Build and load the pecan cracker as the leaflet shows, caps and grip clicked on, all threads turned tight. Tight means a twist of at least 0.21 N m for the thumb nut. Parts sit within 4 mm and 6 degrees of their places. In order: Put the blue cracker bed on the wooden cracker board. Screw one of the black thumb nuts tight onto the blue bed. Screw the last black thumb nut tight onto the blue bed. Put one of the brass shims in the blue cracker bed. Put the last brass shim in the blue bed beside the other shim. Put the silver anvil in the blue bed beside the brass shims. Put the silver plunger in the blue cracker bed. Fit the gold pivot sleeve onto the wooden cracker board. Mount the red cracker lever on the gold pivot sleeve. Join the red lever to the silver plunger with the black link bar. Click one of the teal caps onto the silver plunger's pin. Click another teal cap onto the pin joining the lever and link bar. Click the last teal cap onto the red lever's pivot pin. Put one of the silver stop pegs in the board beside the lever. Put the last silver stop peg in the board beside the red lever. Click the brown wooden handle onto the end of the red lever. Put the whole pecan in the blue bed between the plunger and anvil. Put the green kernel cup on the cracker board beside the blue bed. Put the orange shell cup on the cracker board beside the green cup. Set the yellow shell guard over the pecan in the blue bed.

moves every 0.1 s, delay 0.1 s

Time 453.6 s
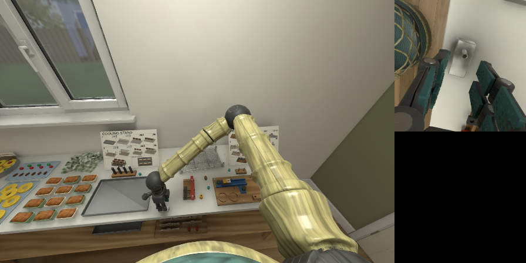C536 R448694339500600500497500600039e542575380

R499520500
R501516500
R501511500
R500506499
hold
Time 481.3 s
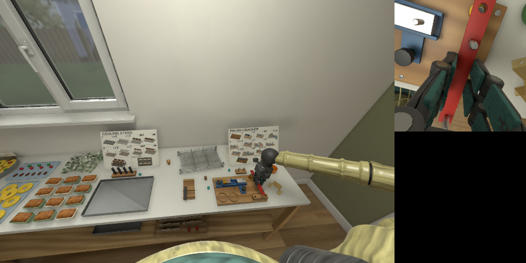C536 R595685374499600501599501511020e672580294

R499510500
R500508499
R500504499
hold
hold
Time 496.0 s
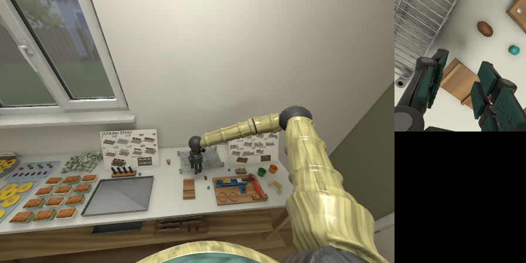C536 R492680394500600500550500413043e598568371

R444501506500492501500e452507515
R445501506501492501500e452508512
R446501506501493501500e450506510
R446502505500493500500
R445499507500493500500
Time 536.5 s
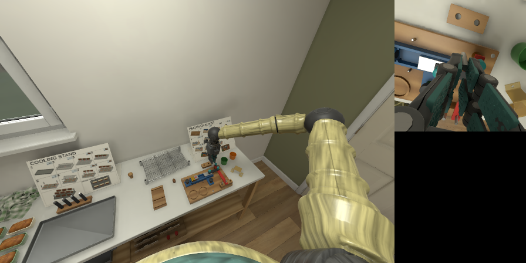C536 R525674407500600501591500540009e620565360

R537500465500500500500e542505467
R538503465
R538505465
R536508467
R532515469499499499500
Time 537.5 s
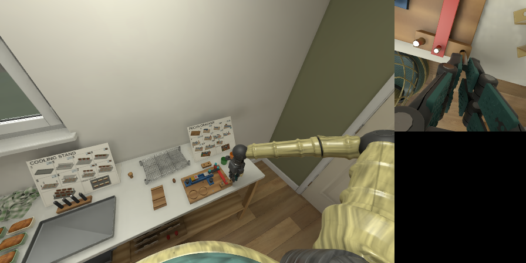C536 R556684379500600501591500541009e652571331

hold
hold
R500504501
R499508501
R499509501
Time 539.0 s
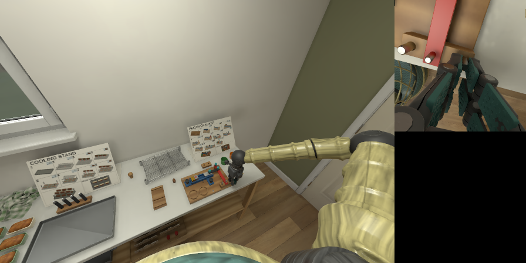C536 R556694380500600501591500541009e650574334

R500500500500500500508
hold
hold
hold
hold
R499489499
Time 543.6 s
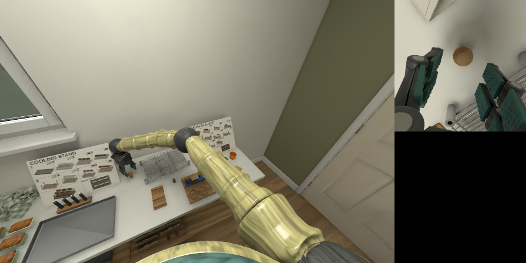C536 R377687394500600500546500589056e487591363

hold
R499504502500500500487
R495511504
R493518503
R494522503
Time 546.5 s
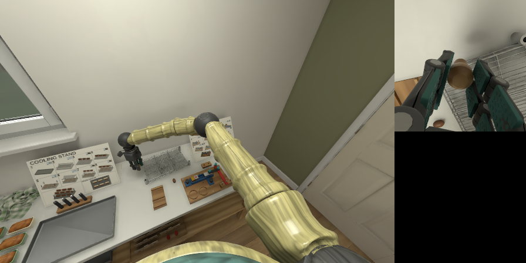C536 R401673393500600502505498600029e515577376

R556501494499483499500
R556501494499484499500
R556501494499484500500
R556501494499483500500
R556501494500483499500e553496501
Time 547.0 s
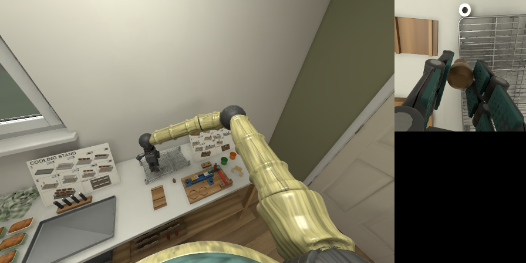C536 R432674390499600501473499596029e544571381

R555501494500483499500
R555502494499483499500
R555499495499484499500
R556501493499484499500
R556502493499483499500
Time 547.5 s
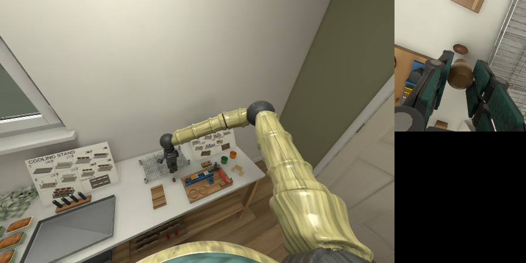C536 R459671387499600501448499585029e567566379

R555501494500483499500
R555501494500483499500e552498486
R555501494500484500500
R555502494500484500500
R555502493499483499500
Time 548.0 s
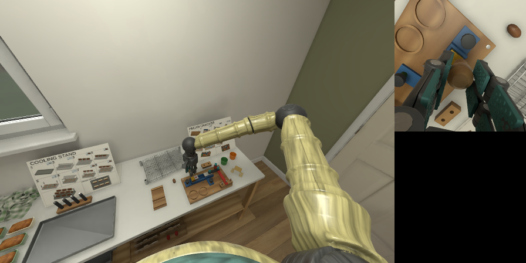C536 R492675384499600502421498562029e602566370

R554500494499483499500
R554500494500484499500e550499472
R554500494500484499500e550503469
R555501493500484499500
R554501493500484500500
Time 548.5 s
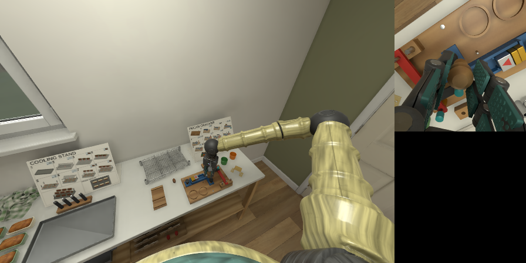C536 R520675382499600501407499537029e624566358

R552502494500484500500
R548503495500485499500
R536505496500489499500
R522505497500493499500
R510504498500496499500
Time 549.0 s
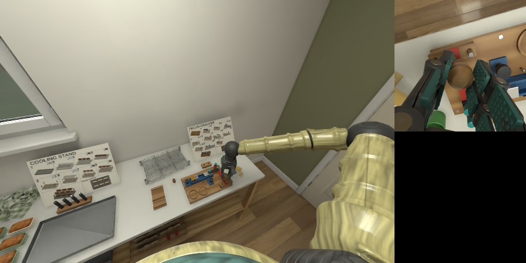C536 R544677379499600501401498512029e645567339

hold
hold
hold
R499504501
R499509501500500499500
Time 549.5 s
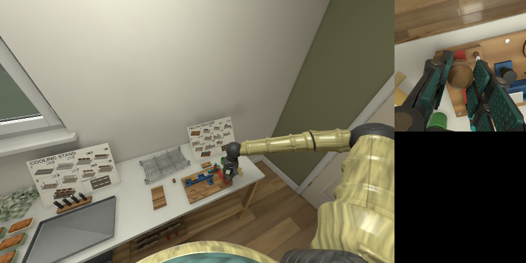C536 R546678379499600501400499510029e647568337

R498510500
R498509500e498504503
Re499505501
hold
hold
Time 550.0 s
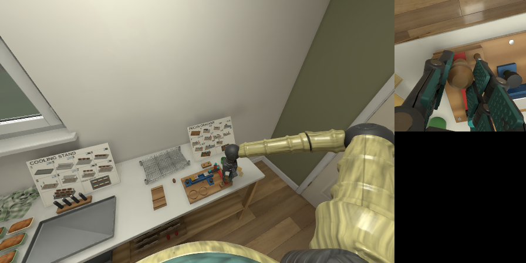C536 R545682379500600501400500510029e645570339

hold
R502504501
R504508501
R503510501
R500509500
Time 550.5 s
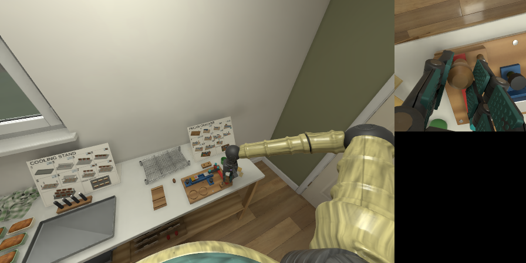C536 R547685380500600501400500510029e645571339

R499508499
R500509499
R500509499
hold
hold
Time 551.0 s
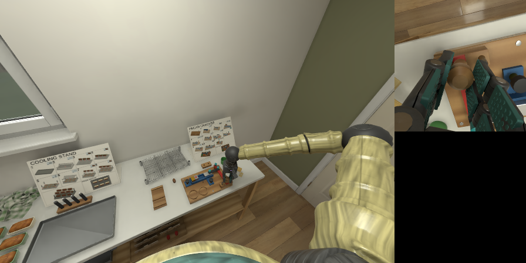C536 R547687380500600502400500509029e645571340

hold
R500501500
R500497500
R500495499
R499496499
hold
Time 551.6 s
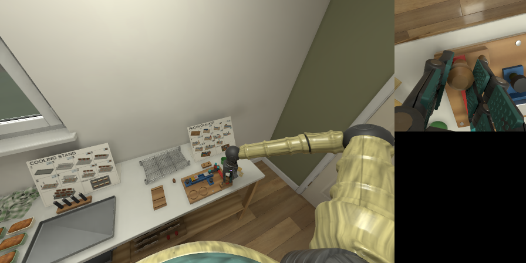C536 R547686379500600501400500510029e645570339

hold
hold
R500501500
R500502500500500500510
hold
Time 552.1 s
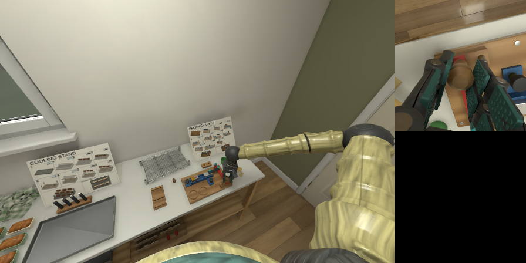C536 R547686380500600501400500509029e644570340

hold
hold
hold
hold
R499490499
R498479499500500500505
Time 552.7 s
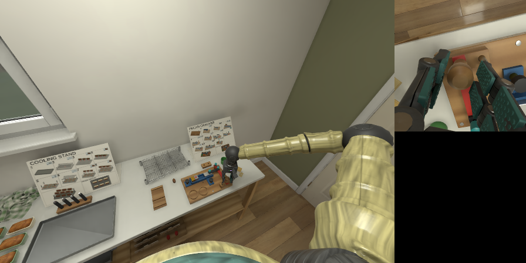C536 R547686380500600501400500510039e645570339

R494473500501499500500
R487475501503497499500
R472482504505495499500e486493515
R457490506506493499500e473494528
R449497507507492500500e462495535
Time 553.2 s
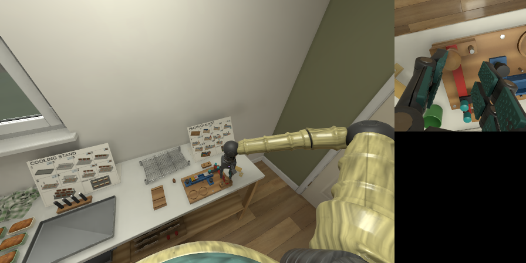C536 R538674381500600507400500504044e639566345

R447501507508492500500e460497535
R447504506508492500500e458501534
R447505506508492501500
R447506507508492501500
R446506507508492502500
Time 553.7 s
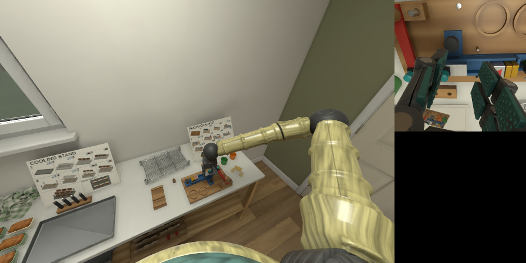C536 R512675384499598519400501490044e620565360

R445506506508491502500e455508524
R447506506508491502500
R448506507508492502500
R448507507508492503500e454508517
R447510506508492503500e457514514
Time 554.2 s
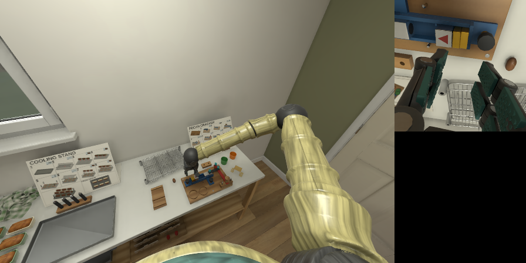C536 R480679387491594534404501473044e589568375

R449513506508492503500e458517512
R454519506508492503500e461520510
R461520506507492503500
R475523503505494503500
R488518502504496502500e492517501
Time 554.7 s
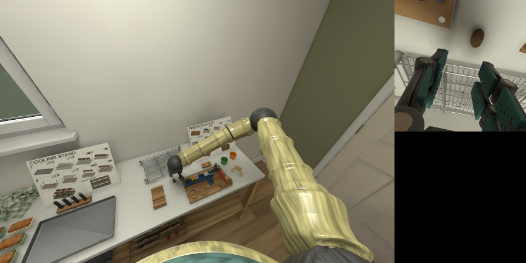C536 R457687390482589543408501460044e571575379

R498511501
R500504501
R501500500
hold
R500501500500500501487
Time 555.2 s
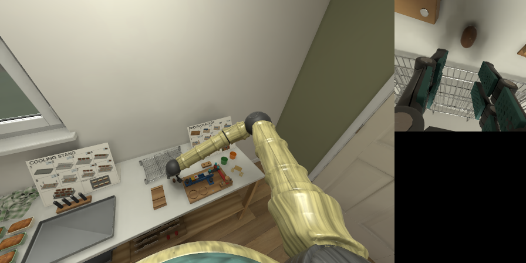C536 R453691390479587545410500457044e568580379

R500506501500501501500
R501513501501502500500
R500517500501502500500
R500518499500502500500
R500515500e498513499
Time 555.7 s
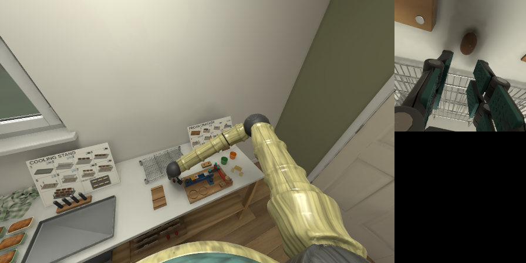C536 R453696391479586546409500459031e567583379

R500510500
R500505499
R500502499
hold
R500500500500500500485
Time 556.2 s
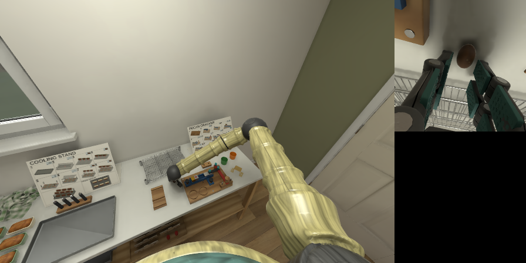C536 R453702391480587546408500460031e566588379

hold
hold
hold
hold
hold
R500492500500501500500
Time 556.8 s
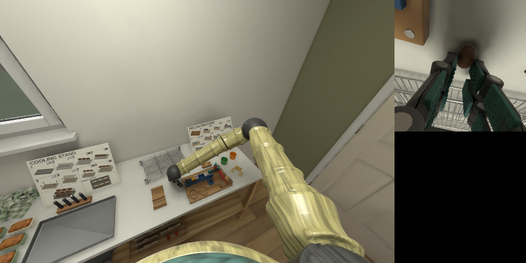C536 R453702391480587546408500460019e566588379

R500484500500503500500
R501478500500508500500
R503477499500514500500e499493501
R506476500500517500500e499496500
R509476500500518499500e499495500
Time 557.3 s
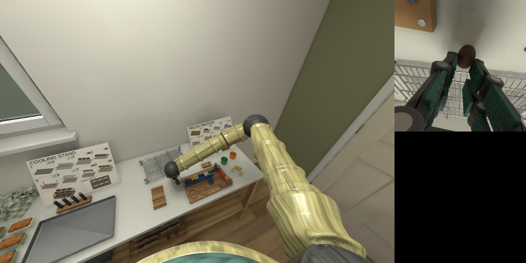C536 R455691391488587549402499478019e567583379

R513477501500518499500
R517481500500518500500
R520484501501518500500
R523488501500518499500
R525491501500518499500e511502498
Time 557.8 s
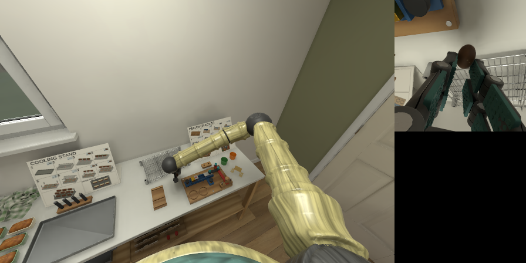C536 R464682391503586550400499508019e569581379

R525493500500518499500
R526496500500518500500
R527498501500518500500
R527500500500518499500
R526501500500518499500e512507497
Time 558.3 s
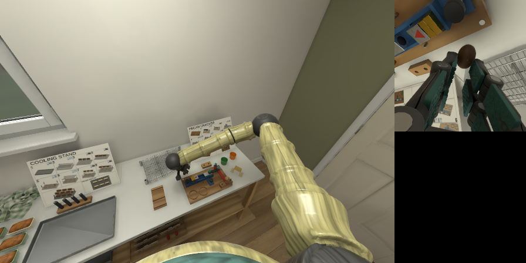C536 R478679392520587546409499541019e576581378

R526502500500518500500
R527502500500518500500
R527501501500518499500
R526502500500518499500
R525504500500518499500e516508495
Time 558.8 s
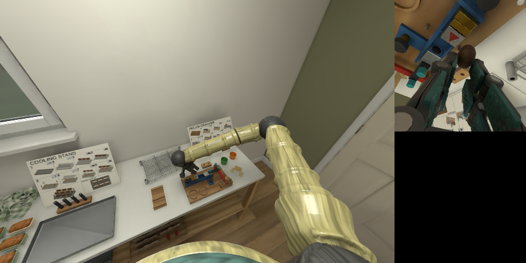C536 R493680392534587536428499570019e584583376

R525505500500517500500
R524507500500517500500
R522508500500516500500
R515508500500512499500
R508508500500508499500
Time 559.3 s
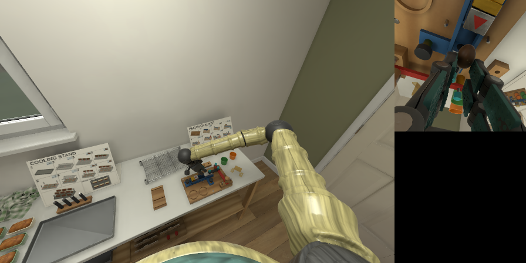C536 R506684392544587524453499588019e592587373

R502505499500504500500
R500501499
hold
hold
R499504500
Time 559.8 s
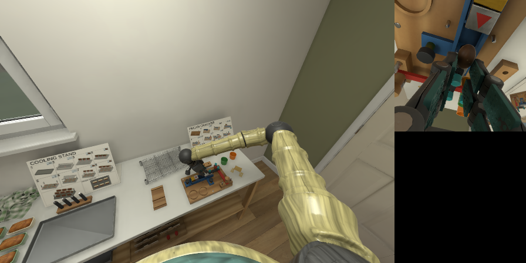C536 R507685392545587521458499591019e592589373

R499508501500501501500
R499509501
R499508500
R500508499
R500508499e500508499
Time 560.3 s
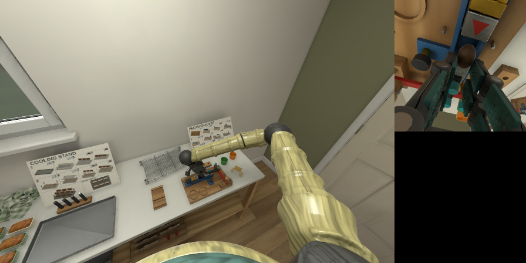C536 R507690393545587521459499591019e591591373

R499508499
R499508500
hold
hold
hold
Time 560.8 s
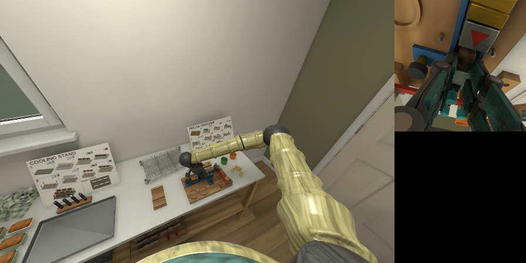C536 R507693393545587521459499591019e591593373

hold
R500500500500500500510
R500500500500500500507
hold
hold
hold
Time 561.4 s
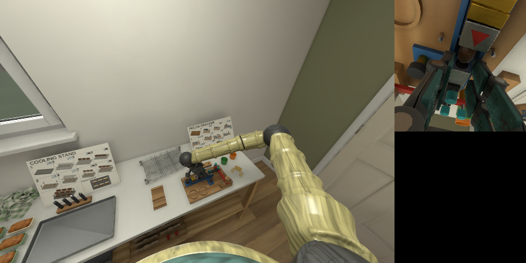C536 R507693393544587521459499591026e591593373

hold
R500491499
R500483499499500501500
R500485500498500504500
R502491501497500507500
R504495502495500511500
